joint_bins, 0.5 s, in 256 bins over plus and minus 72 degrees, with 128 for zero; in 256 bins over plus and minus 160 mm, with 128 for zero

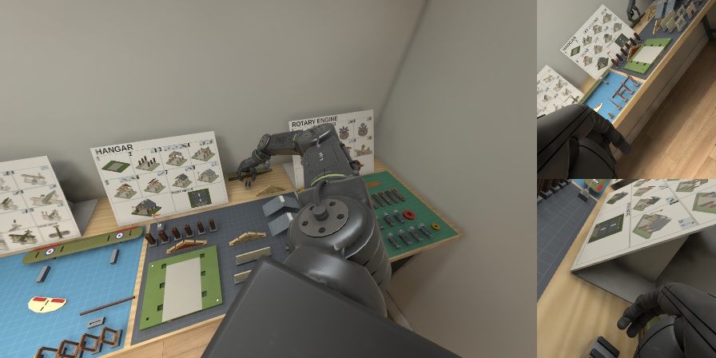R joints 58 74 -92 52 148 -42 -78, 468 -583 855, 0 0 -100, 92 40 1, 36, tips 13 15 105, 20 63 105, 5 64 105, -8 34 55, -18 33 50. L joints 83 114 -88 113 126 -69 -69, 301 448 1043, 0 0 -100, -50 87 0, 22, tips 12 -15 104, 13 -64 105, 5 -37 62, -8 -34 55, -18 -33 50. Torso joints 773. Base. Head -62 43. Camera 91 -73 1448, 34 -64 -69, -88 -47 0

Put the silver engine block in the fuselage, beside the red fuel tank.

113 121 144 118 127 126 123 114 128 128 128 128 128 128 128 128 128 128 128 128 128 128 128 128 128 128 128 128 128 128 72 128 128 128 128 128 128 128 128 128 128 128 128 128 128 128 129 128 128 128 128 128
